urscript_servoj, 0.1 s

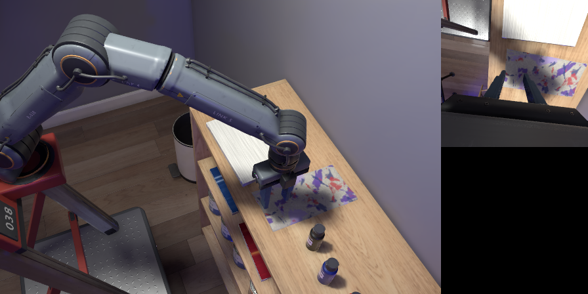R joints 31 38 81 0 60 -122, 622 -346 1001, 1 0 -100, 100 2 1, 50. Torso joints 658. Camera 290 -783 1914, 23 57 -79, 93 -38 0
servoj([0.5340, 0.6656, 1.4136, 0.0015, 1.0550, -2.1231])
rq_move(155)
set_torso([0.658])

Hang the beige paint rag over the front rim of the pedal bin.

servoj([0.5341, 0.6661, 1.4182, 0.0014, 1.0491, -2.1210])
